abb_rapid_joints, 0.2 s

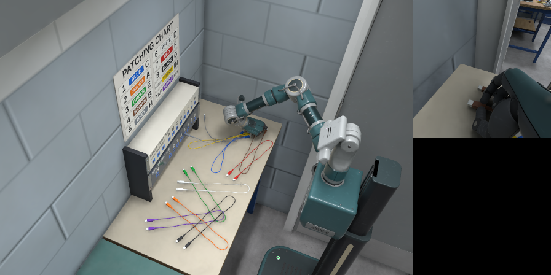R joints 114 49 -142 88 -78 109 35, 426 -431 7, -4 -53 -85, -100 -5 8, 0, tips 18 36 106, 18 56 108, 7 45 63, -10 43 56, -22 42 51. Torso joints 540. Base. Camera 166 935 1345, 25 -65 -72, -92 -40 4
MoveAbsJ [114.1,48.8,-142.4,88.3,-78.1,108.8,34.7], vmax, fine, tool0;
g_MoveTo 0.0;
Set_thumb [18.1,35.6,105.8];
Set_index [18.4,56.4,108.2];
Set_middle [6.8,44.6,63.0];
Set_ring [-10.5,43.0,56.0];
Set_little [-22.0,41.7,51.2];
Set_torso [539.7];
Set_base [0.0,0.0,0.0];

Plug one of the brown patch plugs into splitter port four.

MoveAbsJ [117.5,48.6,-141.6,89.8,-77.6,112.1,33.8], vmax, fine, tool0;
g_MoveTo 0.5;
Set_thumb [18.1,40.7,103.7];
Set_index [19.4,50.5,105.1];
Set_middle [6.8,44.4,63.2];
Set_ring [-10.7,43.3,55.8];
Set_little [-21.6,41.7,51.3];
Set_base [0.1,0.0,0.0];
